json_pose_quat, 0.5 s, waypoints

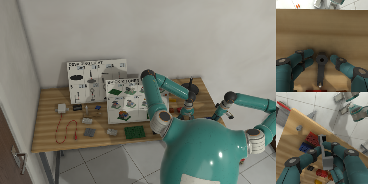R 379 -81 109, 9 18 -98, -86 51 2, 0, tips 0 -7 145, 12 8 146, -12 8 146. L 395 100 18, 0 0 -100, -34 94 0, 36, tips 0 27 145, 12 -26 146, -12 -26 147. Base. Camera -919 162 1416, 73 15 -67, 23 -97 3
{"right": {"position": [0.379, -0.081, 0.109], "rotation": [0.083, -0.494, 0.864, 0.058], "gripper": 0.000, "thumb": [0.000, -0.007, 0.145], "index": [0.012, 0.008, 0.146], "middle": [-0.012, 0.008, 0.146]}, "left": {"position": [0.395, 0.100, 0.018], "rotation": [0.001, 0.174, -0.985, 0.000], "gripper": 0.036, "thumb": [0.000, 0.027, 0.145], "index": [0.012, -0.026, 0.146], "middle": [-0.012, -0.026, 0.147]}, "base": [0.000, 0.000, 0.000]}

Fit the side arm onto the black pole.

{"right": {"thumb": [0.000, 0.019, 0.129], "index": [0.012, -0.016, 0.133], "middle": [-0.012, -0.015, 0.133]}, "left": {"position": [0.397, 0.100, 0.018], "rotation": [0.000, 0.166, -0.986, 0.000], "gripper": 0.029, "thumb": [0.000, 0.024, 0.145], "index": [0.012, -0.023, 0.146], "middle": [-0.012, -0.022, 0.147]}}
